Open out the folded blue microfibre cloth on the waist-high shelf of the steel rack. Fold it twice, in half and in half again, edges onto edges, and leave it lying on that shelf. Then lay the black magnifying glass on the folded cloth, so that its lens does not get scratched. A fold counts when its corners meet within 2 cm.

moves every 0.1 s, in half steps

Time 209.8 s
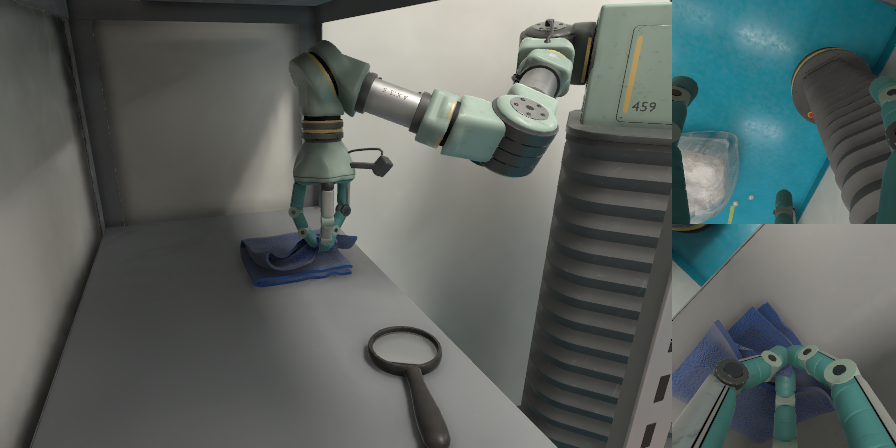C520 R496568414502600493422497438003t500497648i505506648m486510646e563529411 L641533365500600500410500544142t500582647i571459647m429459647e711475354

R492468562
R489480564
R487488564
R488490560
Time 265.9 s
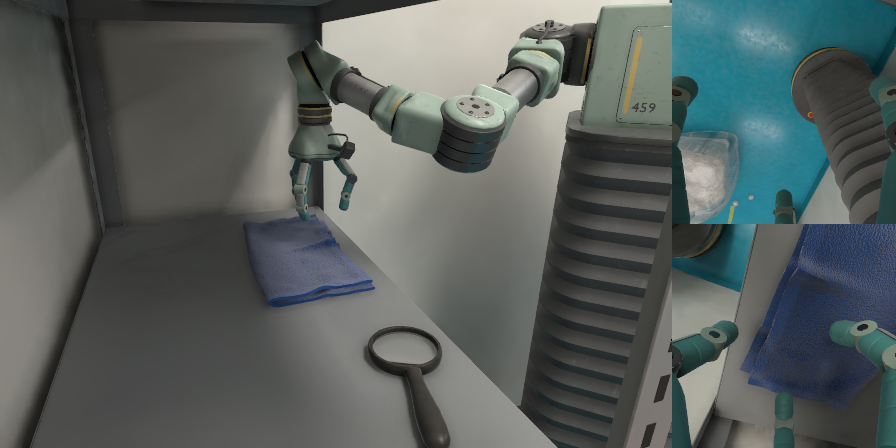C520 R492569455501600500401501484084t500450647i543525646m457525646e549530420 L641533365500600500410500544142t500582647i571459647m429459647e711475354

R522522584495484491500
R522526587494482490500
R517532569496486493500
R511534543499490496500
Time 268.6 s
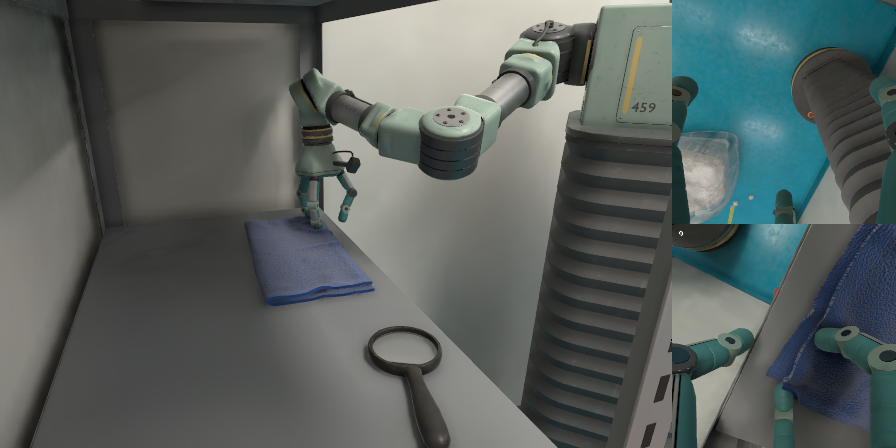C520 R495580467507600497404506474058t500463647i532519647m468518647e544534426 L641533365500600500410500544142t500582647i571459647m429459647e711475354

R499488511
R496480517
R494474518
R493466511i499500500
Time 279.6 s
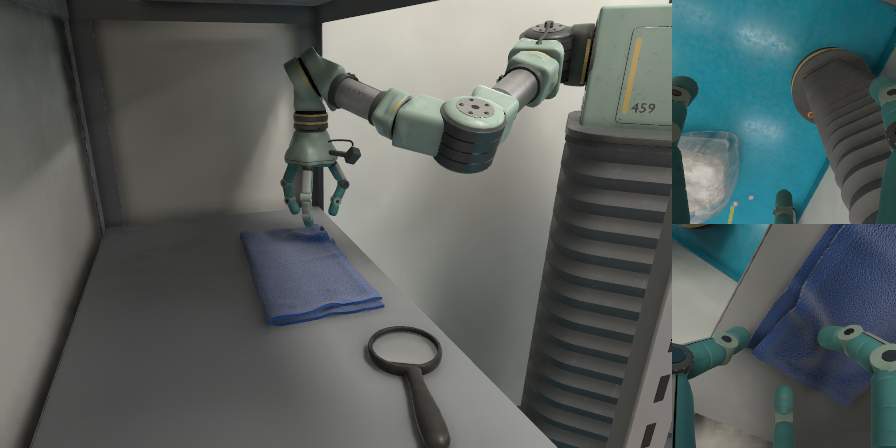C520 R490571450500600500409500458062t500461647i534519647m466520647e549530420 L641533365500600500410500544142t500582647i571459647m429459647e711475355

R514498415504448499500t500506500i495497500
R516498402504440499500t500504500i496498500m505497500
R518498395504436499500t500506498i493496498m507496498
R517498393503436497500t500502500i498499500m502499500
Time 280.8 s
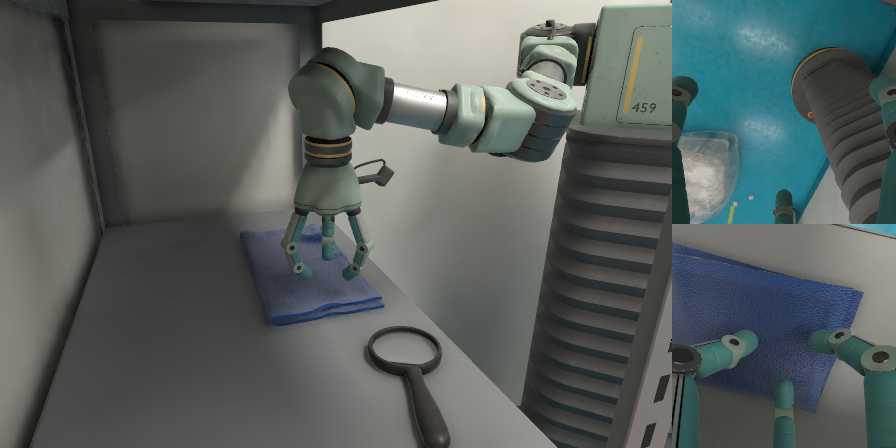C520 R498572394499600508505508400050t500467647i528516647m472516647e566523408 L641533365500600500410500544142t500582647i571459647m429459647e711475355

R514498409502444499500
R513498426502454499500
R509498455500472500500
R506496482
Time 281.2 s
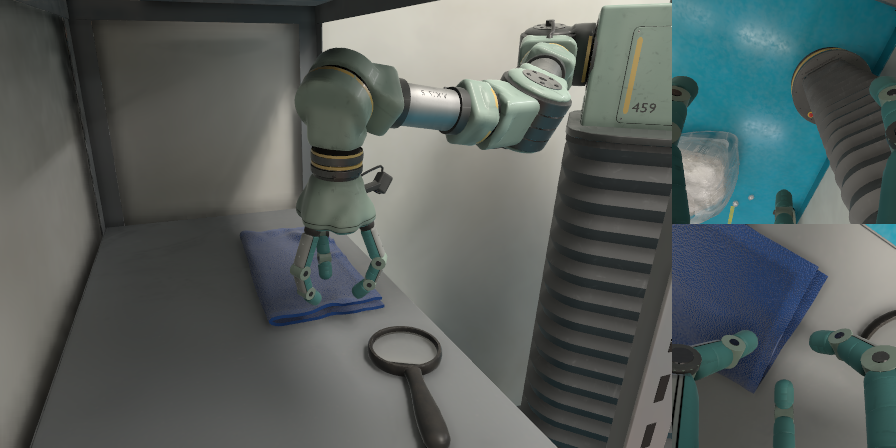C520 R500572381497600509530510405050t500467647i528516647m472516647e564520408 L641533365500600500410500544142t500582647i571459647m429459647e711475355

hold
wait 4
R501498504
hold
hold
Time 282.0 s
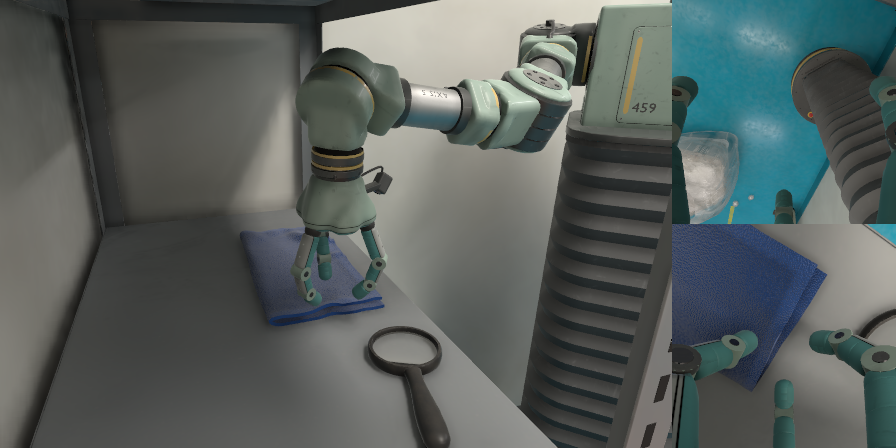C520 R500572381497600509531509405050t500467647i528516647m472516647e564520408 L641533365500600500410500544142t500582647i571459647m429459647e711475355

R499518508
R499536511
R499548511
R501538507
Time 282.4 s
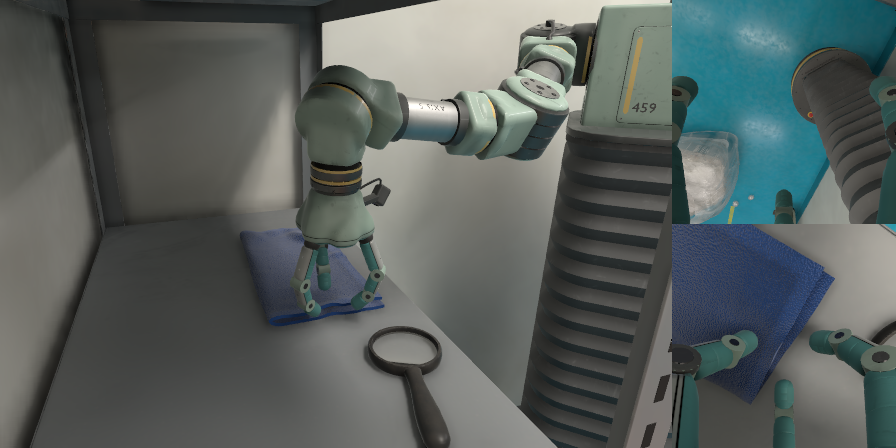C520 R499577382497600509531509405050t500467647i528516647m472516647e564523409 L641533365500600500410500544142t500582647i571459647m429459647e711475355

R502524506
hold
R503500503500498500500
Ri501500500
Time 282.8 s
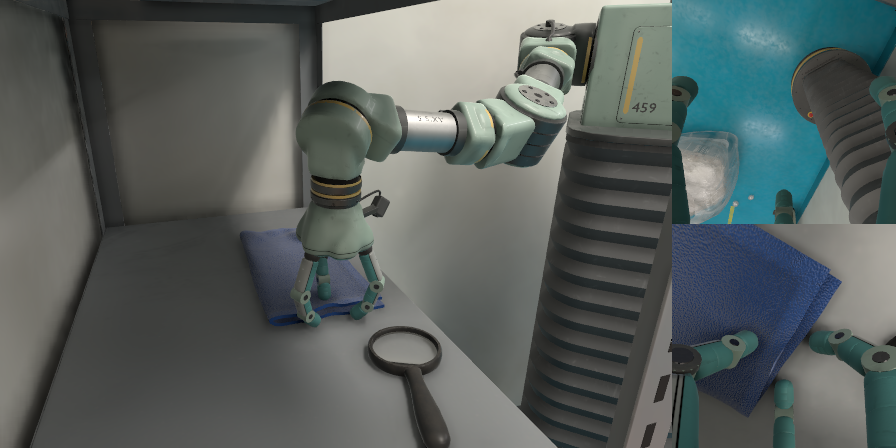C520 R499580382497600509531509405049t500467646i528516647m471516647e564525409 L641533365500600500410500544142t500582647i571459647m429459647e711475355

hold
Rt500504500i496498500m504498500
Rt500505500
Rt500505500i496497500m505498500
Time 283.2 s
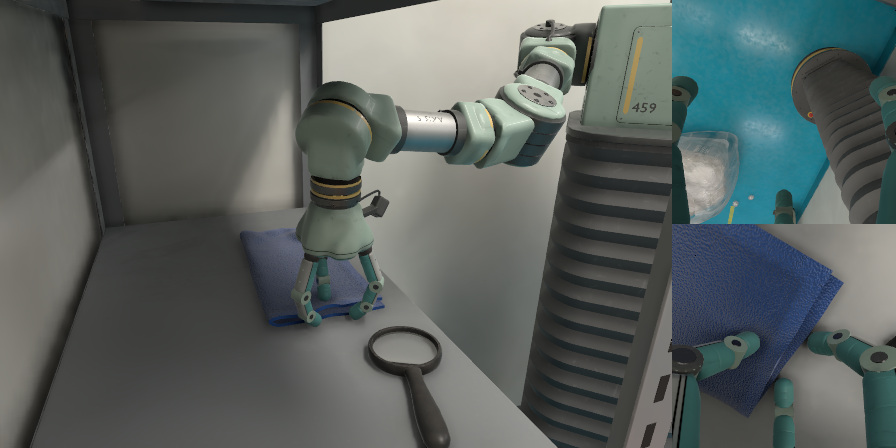C520 R499580382497600509531509405044t500470647i526515647m474515647e564525410 L641533365500600500410500544142t500582647i571459647m429459647e711475355

Rt500505500i495497500m505497500
Rt500505500
Rt500505500i495498500m504497500
R503500503t500505500i495497500m505497500
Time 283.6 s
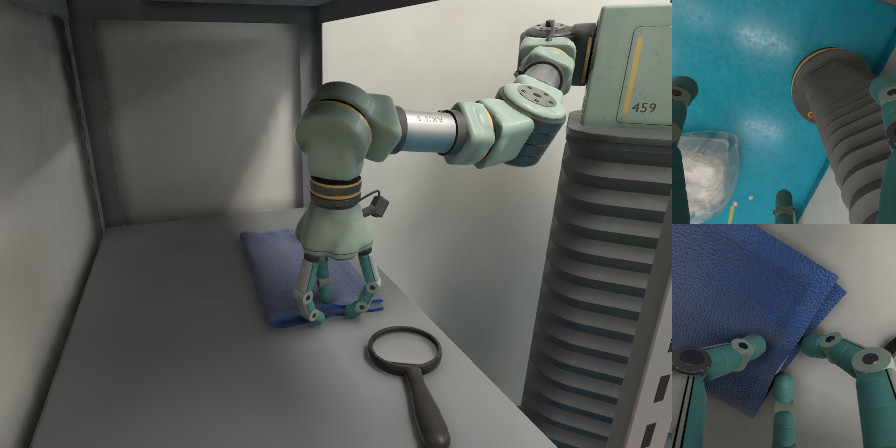C520 R499580382497600509531510405034t500475647i521512647m478512647e564525410 L641533365500600500410500544142t500582647i571459647m429459647e711475354

Rt500505500i495497500
Rt500505500i495497500m505497500
Rt500506500i495497500m505497500
Rt500506500i495497500m505497500
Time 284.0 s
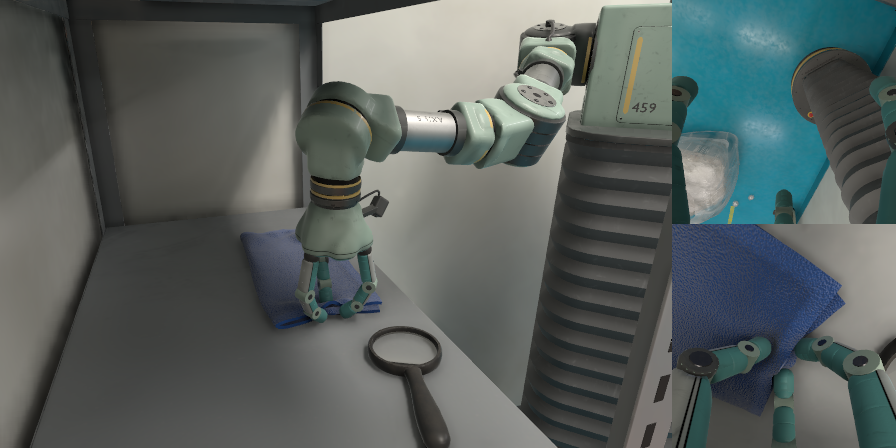C520 R499580382497600509531510406022t500480647i515509647m484509647e564525410 L641533365500600500410500544142t500582647i571459647m429459647e711475354

Rt500506500i495497500m505497500
Rt500506500i495497500m505497500
Ri494497499m505497499
Rt500500499i494496499m506497499
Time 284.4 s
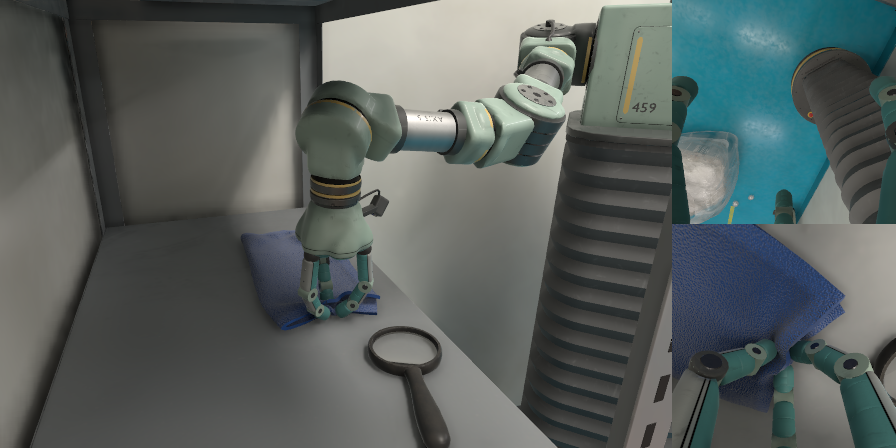C520 R499580382497600509531510406012t500485648i511507648m489506647e563525410 L641533365500600500410500544142t500582647i571459647m429459647e711475354

Rt500500499i494496499m506497499
Ri493496499
Ri497498498m506497499
Ri497499498m507497499
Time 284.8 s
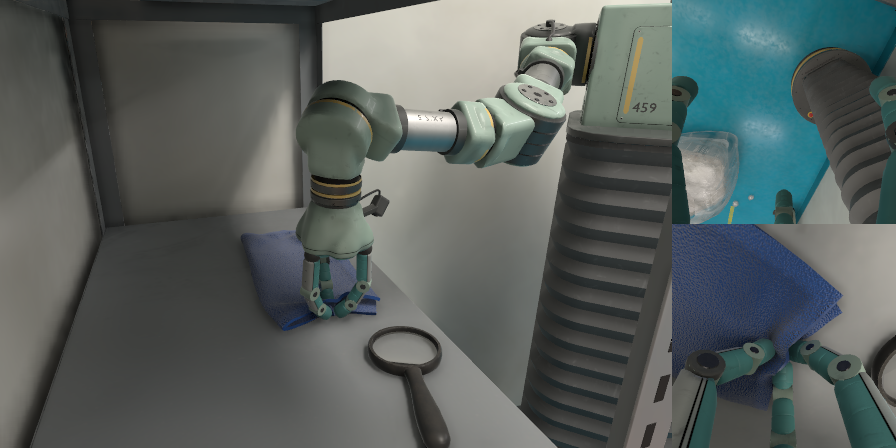C520 R499580382497600509531510406010t500483647i510505648m491504648e563525410 L641533365500600500410500544142t500582647i571459647m429459647e711475355

Rt500504498i493497496m506498497
Rt500509496i486493493m511495493
Rt500513494i480489488m516492488
Rt500514493i479489486m519491487
Ri479489487
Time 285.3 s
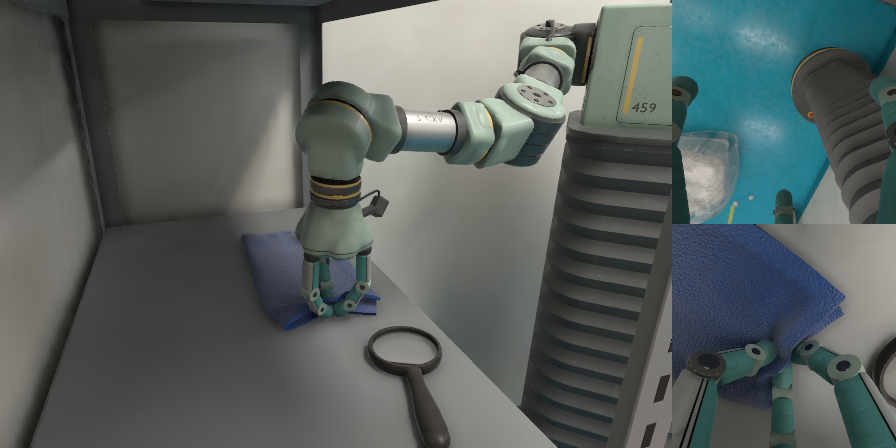C520 R499580382497600509531510406006t500485646i508504648m492503647e563525410 L641533365500600500410500544142t500582647i571459647m429459647e711475354

Rt500513494
Rm518491488
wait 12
R502496506
R500480513
R498460520
R495444525
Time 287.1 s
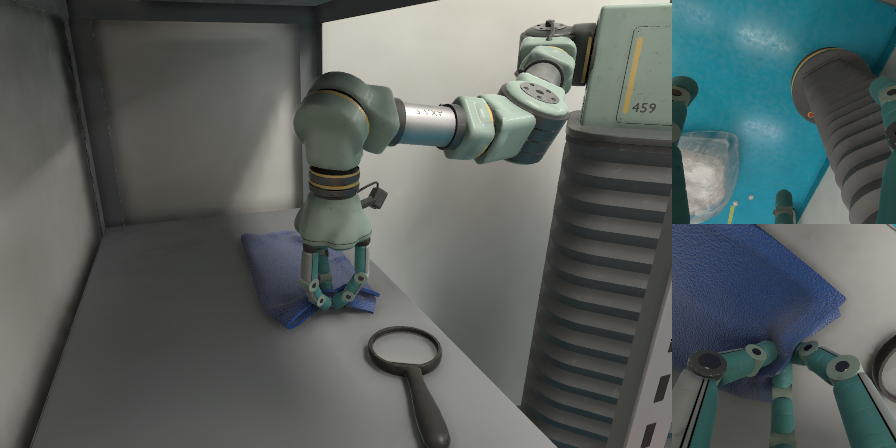C520 R499577384497600509531509406005t500486646i508504648m492503647e564524409 L641533364500600500410500544142t500582647i571459647m429459647e711475355

R495440525
R497458518
R501478510
hold
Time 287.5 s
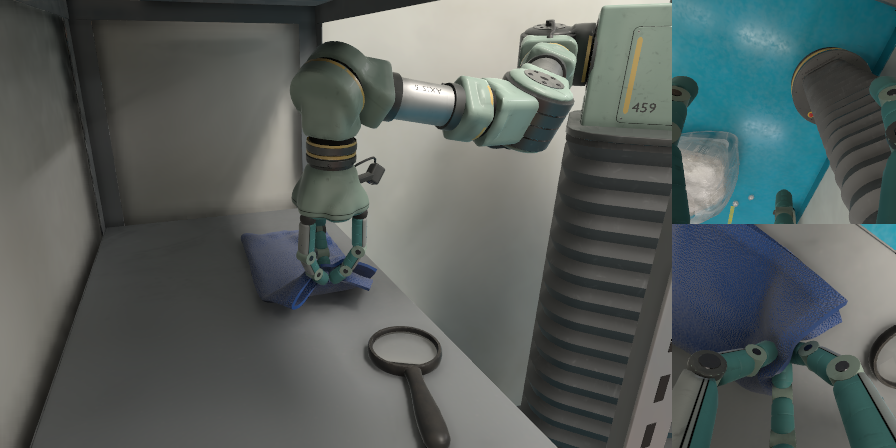C520 R498570387497600509531509406005t500485646i508504648m492503647e565520408 L641533365500600500410500544142t500582647i571459647m429459647e711475355

hold
hold
R497484521492500509500
R491472542483500520500
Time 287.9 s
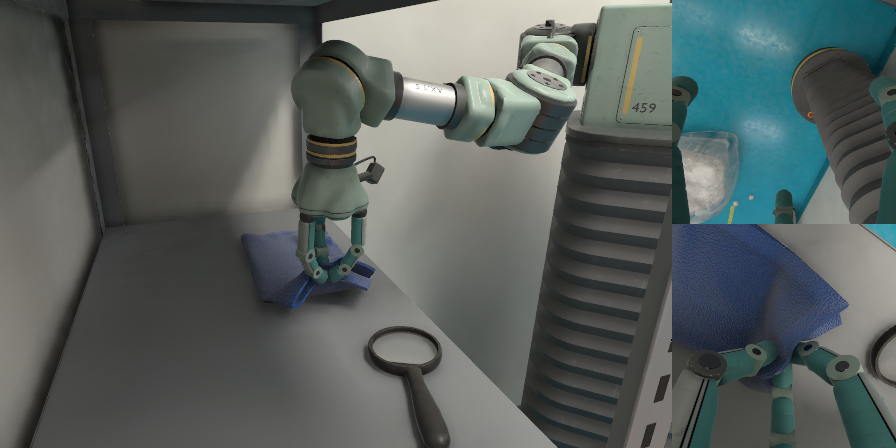C520 R497569388495600506531508405005t500486646i508504648m492503647e566520407 L641533364500600500410500544142t500582647i571459647m429459647e711475355

R488462560475498529500
R488460569473498533500
R486458573472498535500
R484458574472498535500
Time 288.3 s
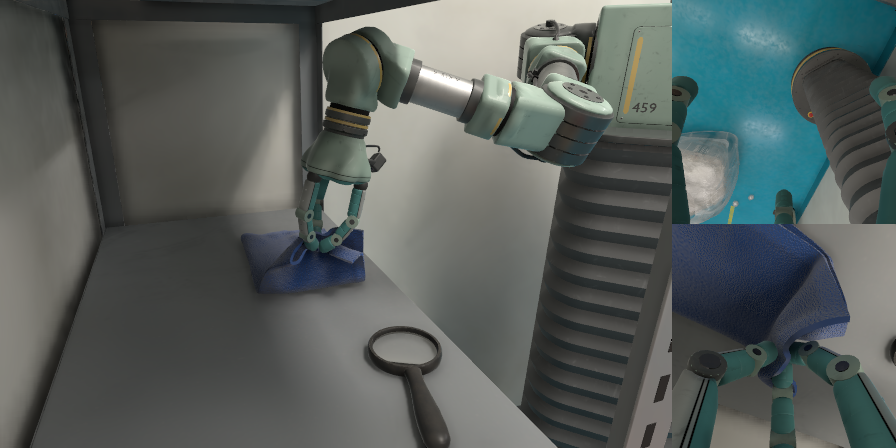C520 R494562399475596489532498405005t500486646i508504648m492503647e576524404 L641533365500600500410500544142t500582647i571459647m429459647e711475355

R482458574470498536500
R480460578473500533500
R474470593480500525500
R471484604
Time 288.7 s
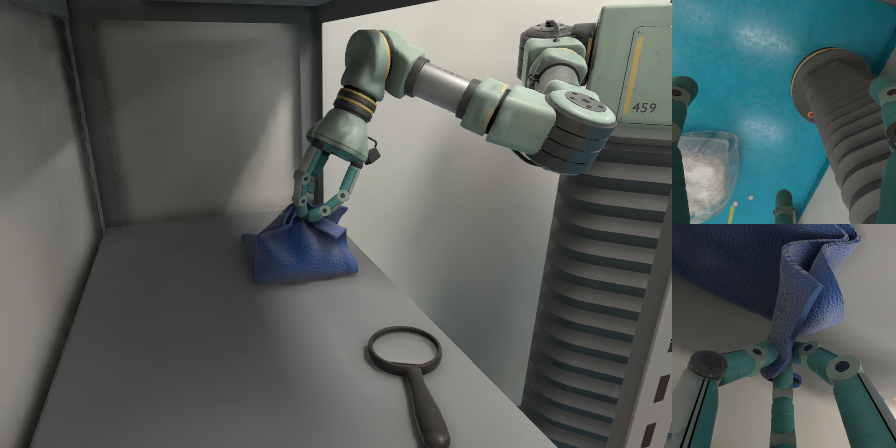C520 R490556413457587475534489406005t500486646i508504648m492503647e578527404 L641533365500600500410500544142t500582647i571459647m429459647e711475354

R468504604505500493500
R469522593517502477500
R474528577523502472500
R480528562522502473500
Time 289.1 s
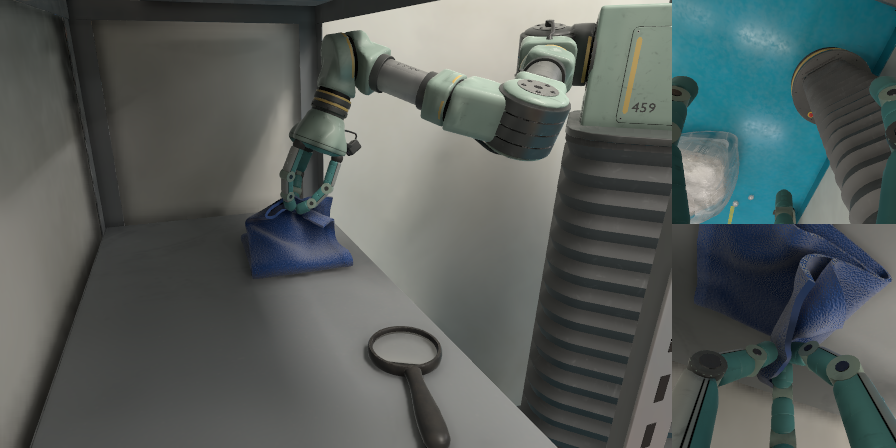C520 R484560429468593483532494405005t500486646i508504648m492503647e565523408 L641533365500600500410500544142t500582647i571459647m429459647e711475354

R489516539516500481500
hold
R502498506
hold
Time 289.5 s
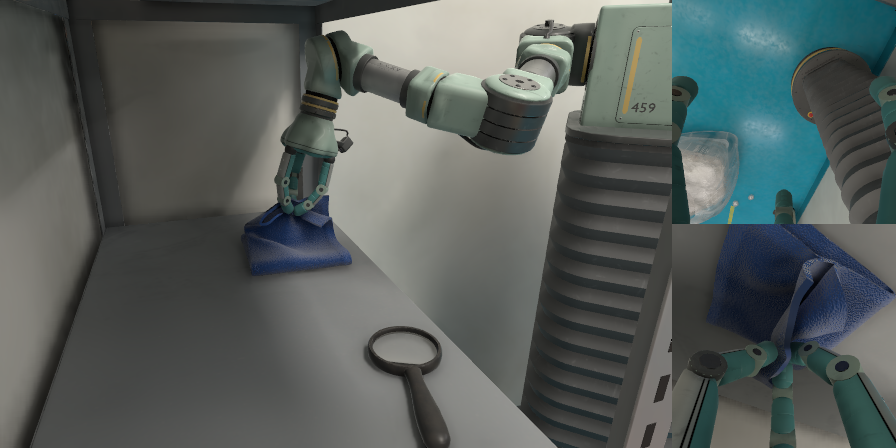C520 R483562433474596488532497405005t500486646i508504648m492503647e560521411 L641533365500600500410500544142t500582647i571459647m429459647e711475354

hold
hold
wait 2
R500498500
hold
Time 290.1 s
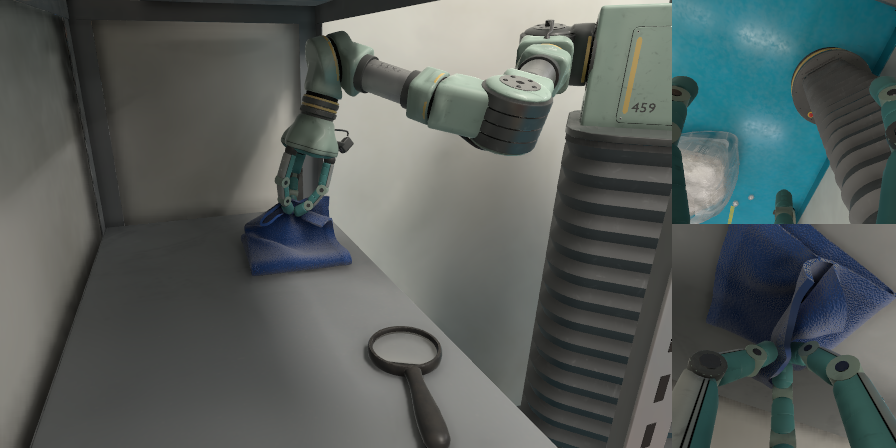C520 R483562433474596488532497405005t500486646i508504648m492503647e560522411 L641533365500600500410500544142t500582647i571459647m429459647e711475354

hold
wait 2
R499504508495500491500
R496512517490498482500
R491520523488498474500
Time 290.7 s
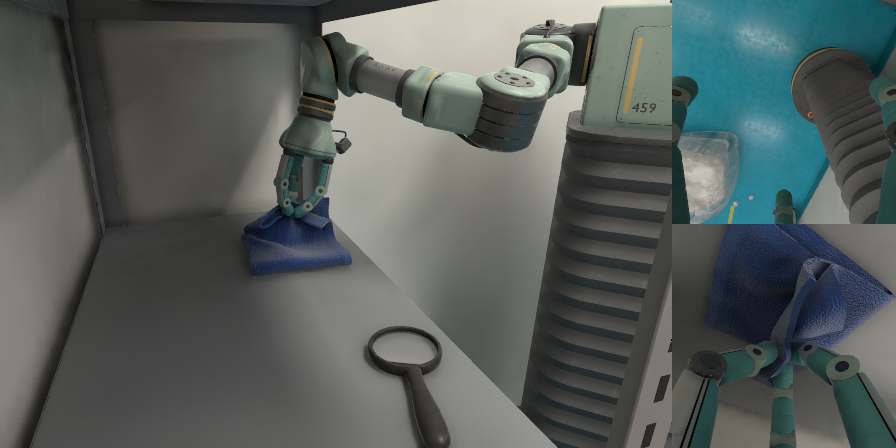C520 R483563433478597486532493405005t500486646i508504648m492503647e557520412 L641533365500600500410500544142t500582647i571459647m429459647e711475354

R489526528485496471500
R488528529484496466500
R489526528483496467500
R491522526485496471500
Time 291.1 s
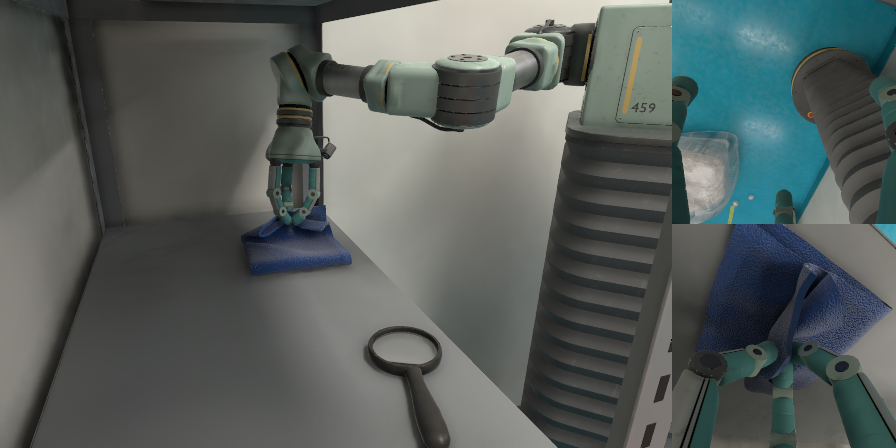C520 R481569438498597476531478408005t500486646i508504648m492503647e544514420 L641533365500600500410500544142t500582647i571459647m429459647e711475354

R494518521486496475500
R497510515
hold
R504498502499500498500
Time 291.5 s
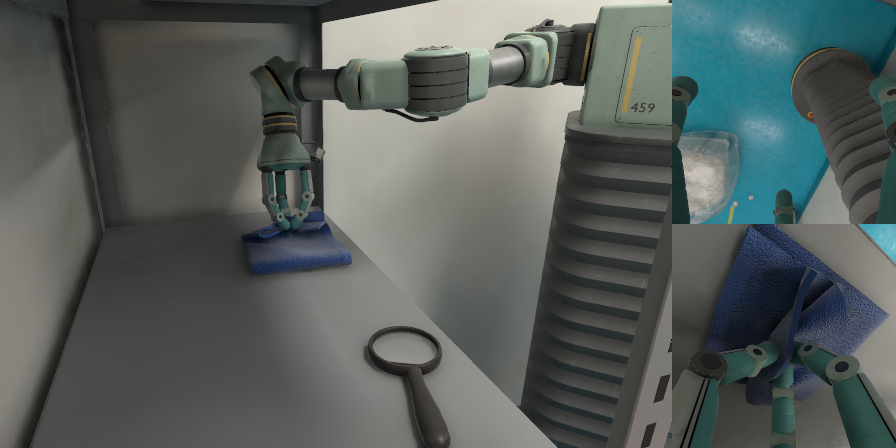C520 R480572440509595471530469410005t500486646i508504648m492503647e537511426 L641533365500600500410500544142t500582647i571459647m429459647e711475354

hold
hold
hold
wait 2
R503496503
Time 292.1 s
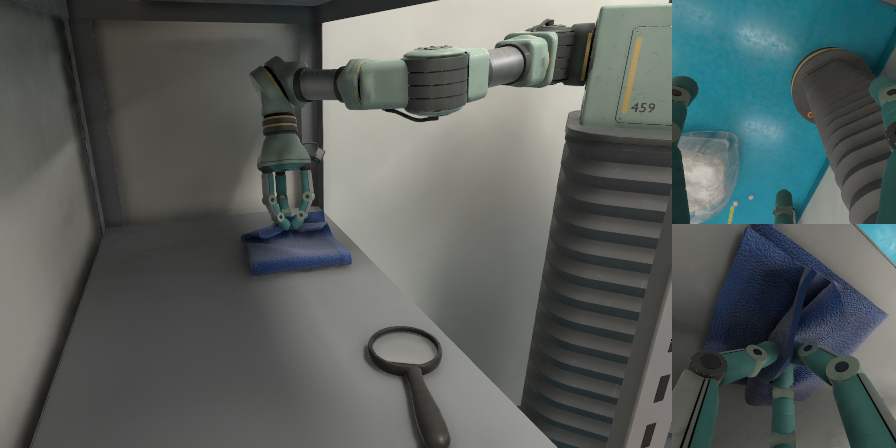C520 R480572440510595470530469410005t500486646i508504648m492503647e537511426 L641533365500600500410500544142t500582647i571459647m429459647e711475354

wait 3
R502498509
R500498518
R498500525
R497498524
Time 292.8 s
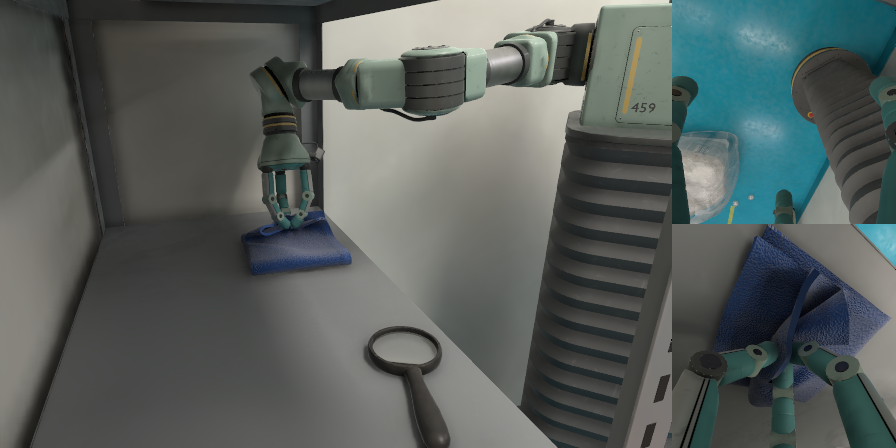C520 R480572443510595470530469410005t500486646i508504648m492503647e536511428 L641533365500600500410500544142t500582647i571459647m429459647e711475354

R500498516
hold
hold
hold
hold
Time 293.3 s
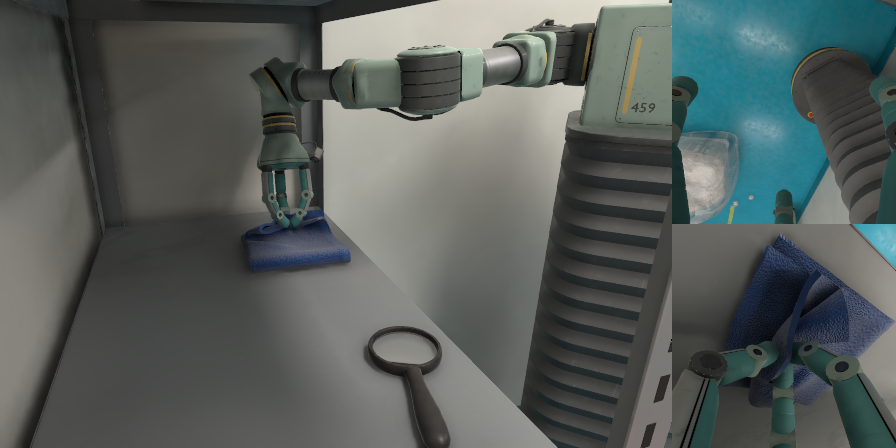C520 R479572445510595470530469410005t500486646i508504648m492503647e535511428 L641533365500600500410500544142t500582647i571459647m429459647e711475354

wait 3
R503496500
hold
hold
R501498507
R499500511
R500502513
hold
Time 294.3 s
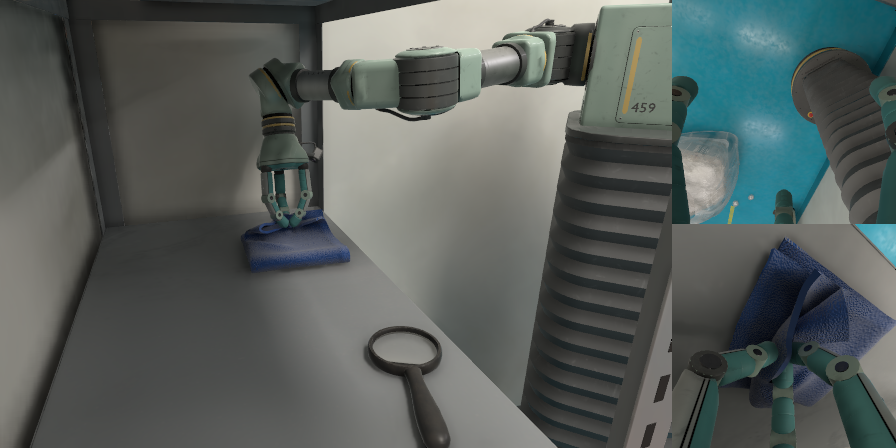C520 R479573446510595470530469410005t500486646i508504648m492503647e534511429 L641533365500600500410500544142t500582647i571459647m429459647e711475354

hold
R503496500
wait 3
Rt500509495i484491489m515493490
Rt500496498i499500495m500501496
Rt500483501i517510499m483511500
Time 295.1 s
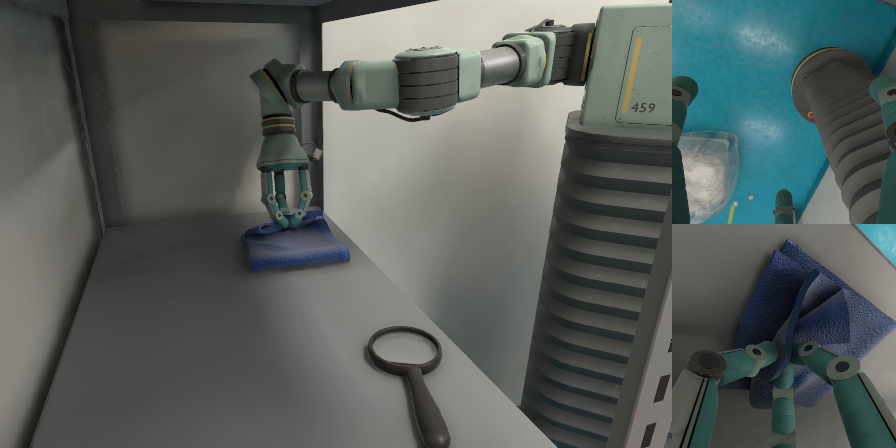C520 R479573446510595470530469410006t500485645i508504647m491504646e534512429 L641533365500600500410500544142t500582647i571459647m429459647e711475354

Rt500479501i523514499m477514500
Rt500482502i522513501m478513501
Rt500492500i512507500m488507500
Ri504503500m496503500
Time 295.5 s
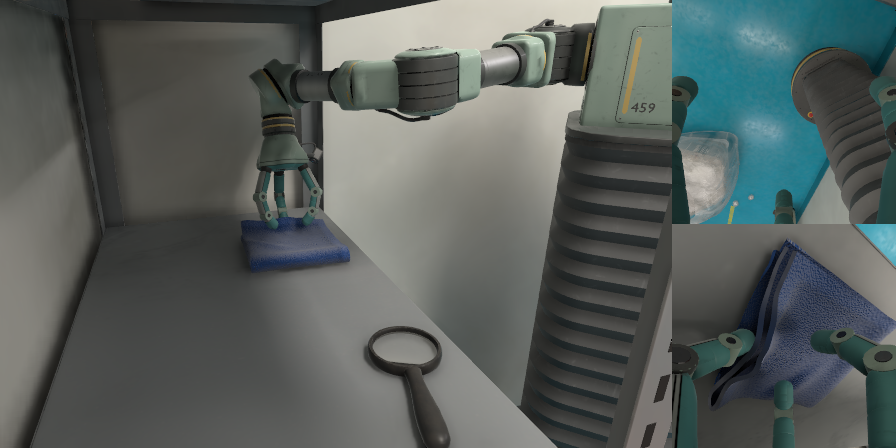C520 R479573446510595470530469410055t500464647i530517647m469517647e534512429 L641533365500600500410500544142t500582647i571459647m429459647e711475354

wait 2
R503496503
hold
R502494506
R502494506
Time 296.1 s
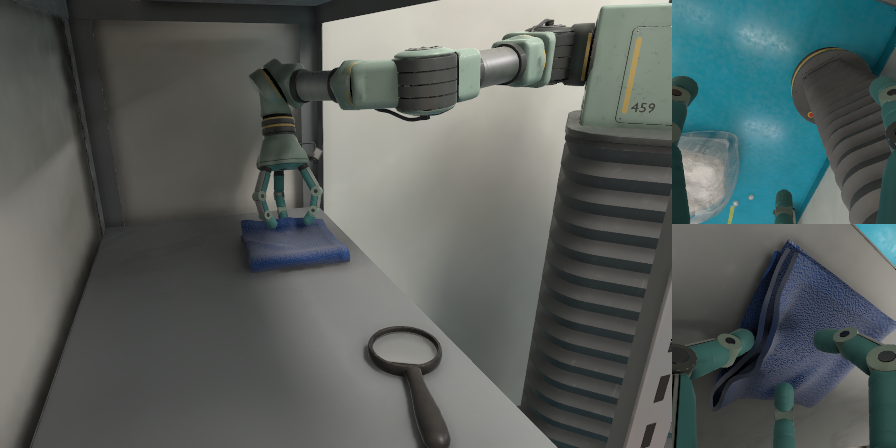C520 R479573446510595470530469410056t500464646i531518647m469518647e534511429 L641533365500600500410500544142t500582647i571459647m429459647e711475354

R501494507
R501496507
R501496507
R501496507
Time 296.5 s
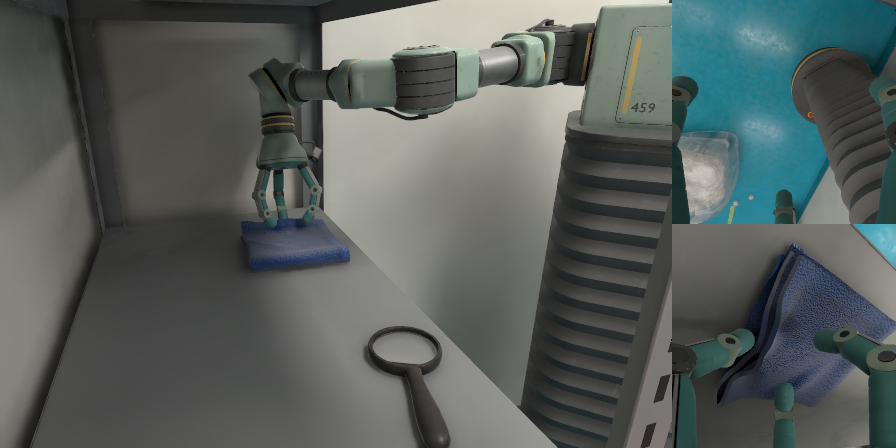C520 R479572447510595470530469410056t500464646i531518647m469518647e534511430 L641533365500600500410500544142t500582647i571459647m429459647e711475354

R501494507
R499494514504500502500
R497494521508500503500
R495494531514500504500
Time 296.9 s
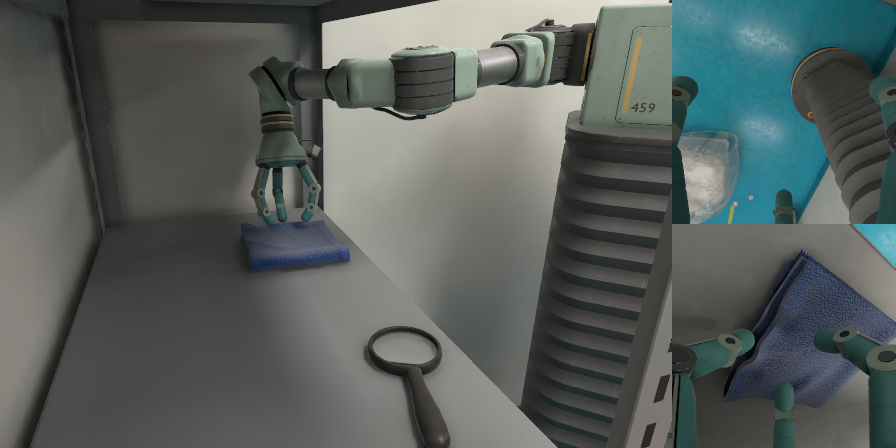C520 R478572450509596473530472409056t500464646i531518647m469518647e533511431 L641533365500600500410500544142t500582647i571459647m429459647e711475354

R493492532515500505500
R497488534515500505500
R502482533516500507500
R512472532518500506500
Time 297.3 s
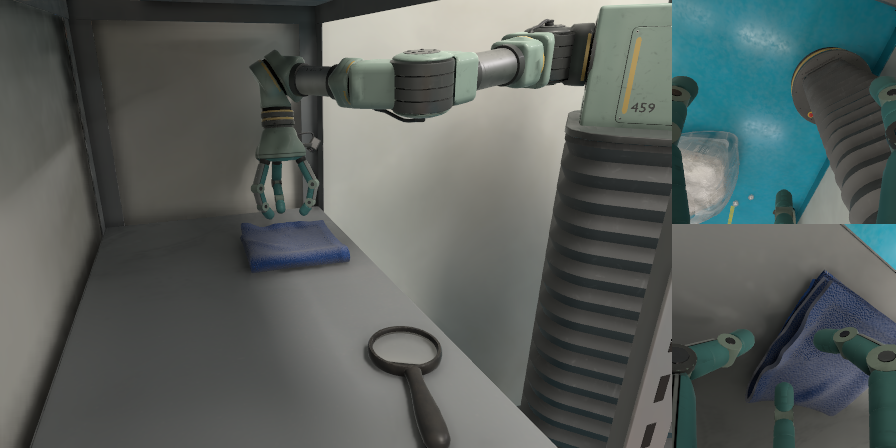C520 R477570456506598483531482407056t500464646i531518647m469518647e533513431 L641533365500600500410500544142t500582647i571459647m429459647e711475354

R522462526518500506500
R524462519
R518474508507500502500
hold
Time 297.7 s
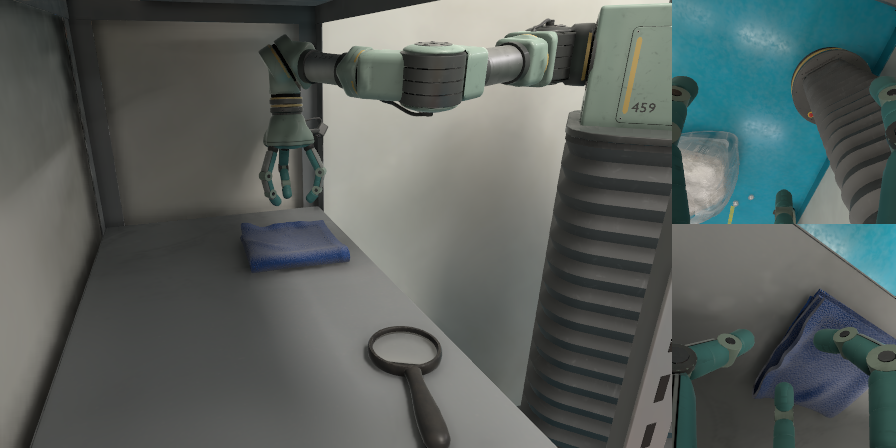C520 R480565459503599490531489406056t500464646i531518647m469518647e536510427 L641533365500600500410500544142t500582647i571459647m429459647e711475354

hold
hold
hold
hold
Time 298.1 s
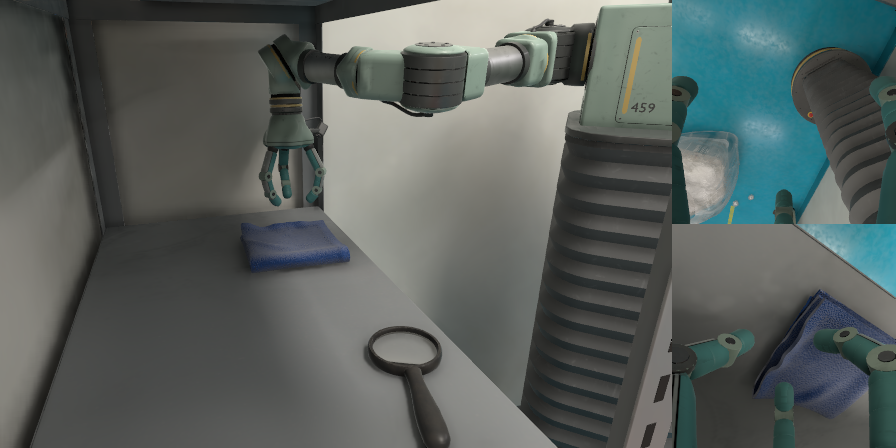C520 R480565459504599490531490405056t500464646i531518647m469518647e536510427 L641533365500600500410500544142t500582647i571459647m429459647e711475354

R514498470495494504500t500508500i493496500m507496500
R526498435491488505500t500511500i490494500m510494500
R539500401487480506500t500505500i496497500m504497500
R544500388485478507500t500506498i491495497m509495497
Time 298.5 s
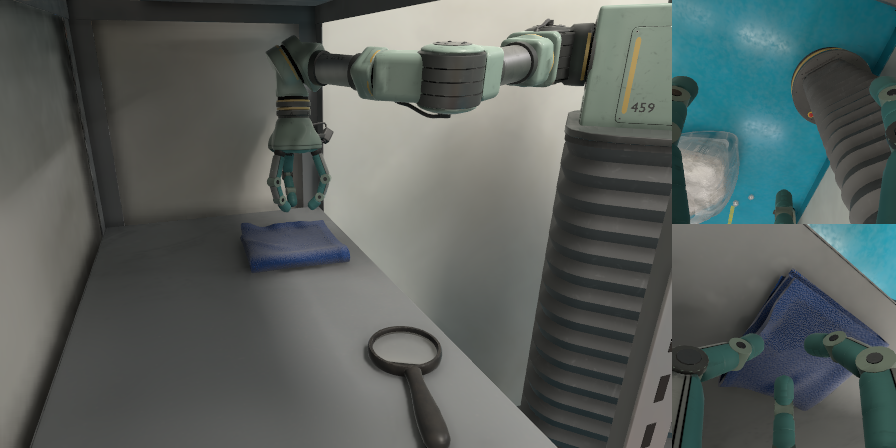C520 R484566447502599485539486409039t500472646i524514646m476514647e542510422 L641533365500600500410500544142t500582647i571459647m429459647e711475354

R545500380485476507500t500503500i497498500m503498500
R546500379484478509500t500506498i492495497m508496497
R546500379485478507500t500513495i484490492m516491492
R546500382484478509500t500500501i499499500m501499500
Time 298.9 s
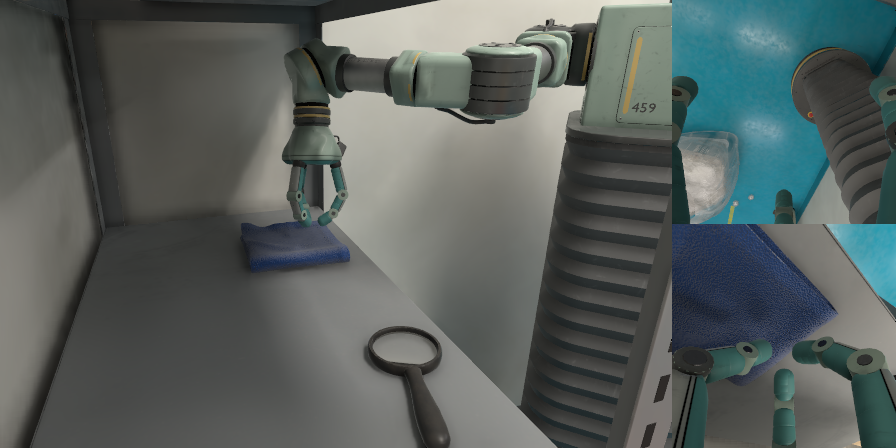C520 R492566425500597476552480417013t500483643i511506641m488507641e555511412 L641533365500600500410500544142t500582647i571459647m429459647e711475354

R545500380484476509500t500504499i494497498m506497498
R545502380484476509500t500493503i510506505m491505505
R545502380485476507500
R545502380485476507500t500495502e557516477
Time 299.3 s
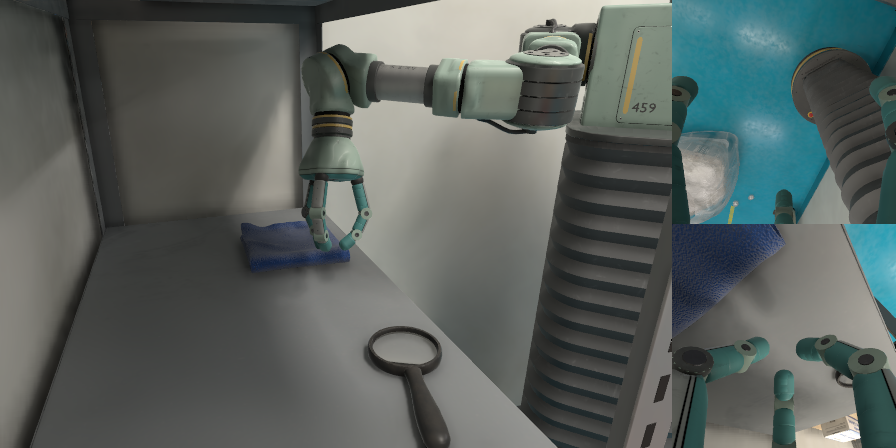C520 R500567403499594467565476428028t500477646i519511646m482511646e567513406 L641533365500600500410500544142t500582647i571459647m429459647e711475354

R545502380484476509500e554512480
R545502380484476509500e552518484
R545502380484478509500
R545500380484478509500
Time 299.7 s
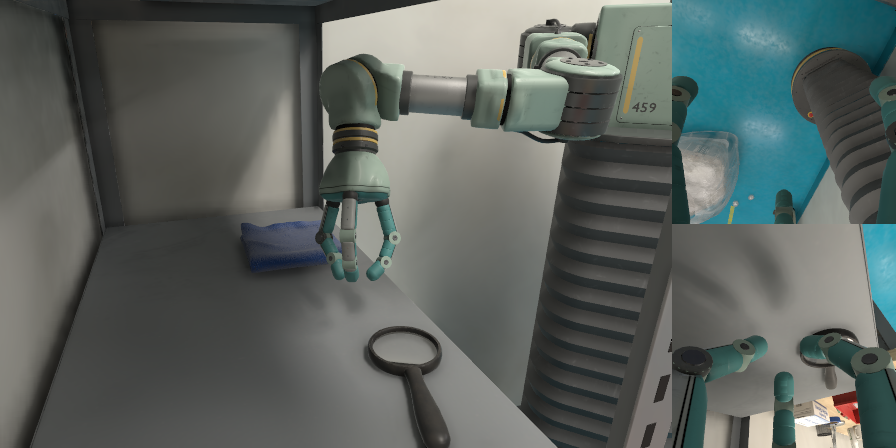C520 R508568380500591458576473441032t500476646i521512646m480512646e577516402 L641533365500600500410500544142t500582647i571459647m429459647e711475354

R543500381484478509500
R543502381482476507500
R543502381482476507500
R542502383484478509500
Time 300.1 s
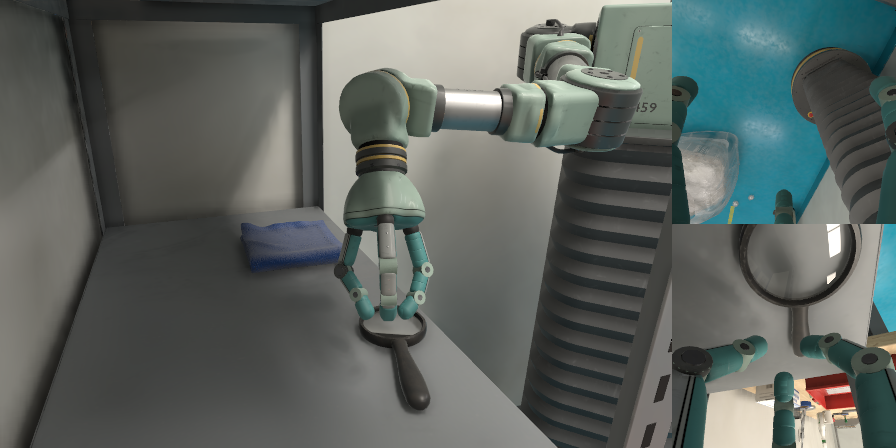C520 R515569358503586450585472455032t500476646i521512646m480512646e583519401 L641533365500600500410500544142t500582647i571459647m429459647e711475354

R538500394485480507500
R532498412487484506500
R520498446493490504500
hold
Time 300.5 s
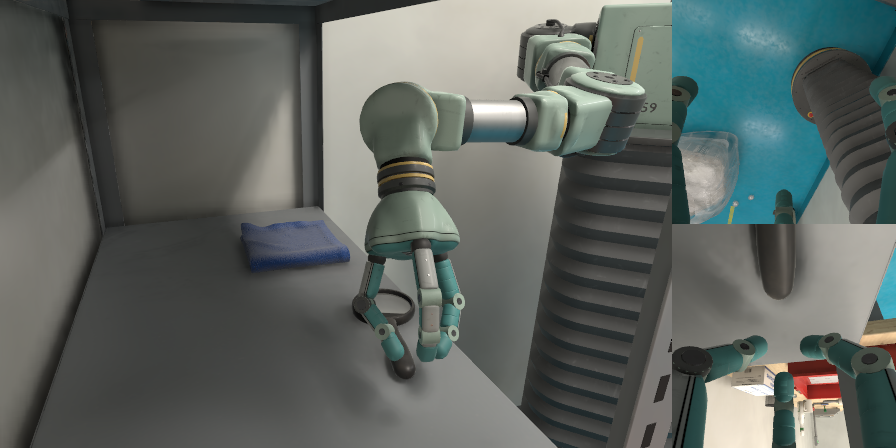C520 R521569343505583445590472465032t500476646i521512646m480512646e584520401 L641533364500600500410500544142t500582647i571459647m429459647e711475354

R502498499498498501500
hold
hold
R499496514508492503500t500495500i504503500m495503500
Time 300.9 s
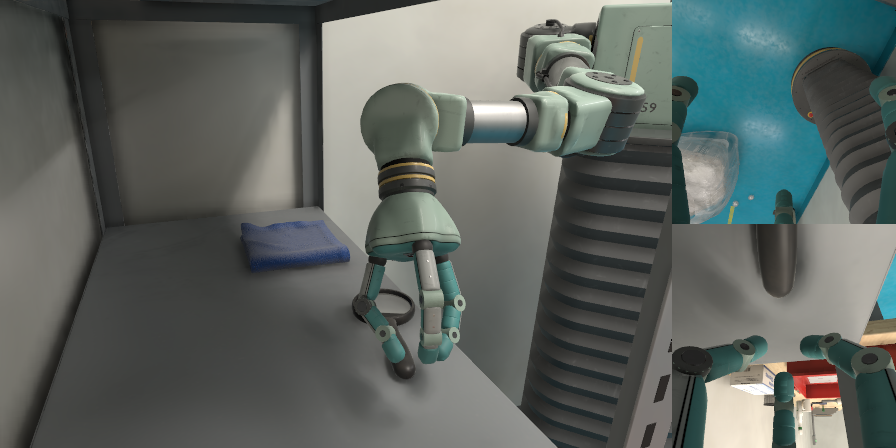C520 R521569342505583444590472466032t500476646i521512646m480512646e584520401 L641533365500600500410500544142t500582647i571459647m429459647e711475354

R500496524518484506500t500490500i509505500m491505500
R497494534526476509500
R499496535530472511500i505503500
R496496538532470512500
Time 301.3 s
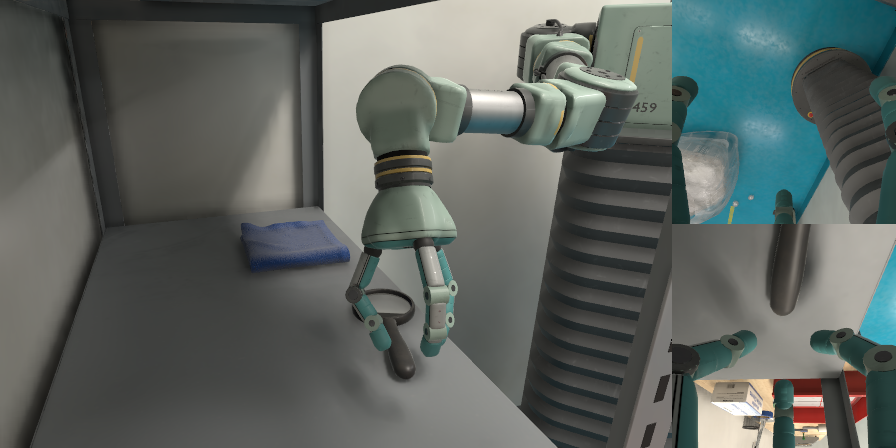C520 R520569348507591459596482476051t500466646i529517646m471516646e581518402 L641533365500600500410500544142t500582647i571459647m429459647e711475354

R497496537533470511500m499501500
R499496538533470511500
R500496537533470511500
R499498538532470512500
